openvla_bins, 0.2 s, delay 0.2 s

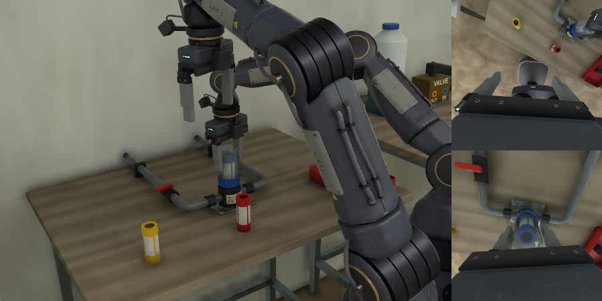R 6 29 1318, 4 92 39, 70 -30 65, 60. L -32 -85 968, 4 92 39, 59 -33 74, 110. Base. Camera 663, -4 -92 -39

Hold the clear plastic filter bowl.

128 129 129 127 112 121 47 128 128 128 128 128 128 255 128 128 128
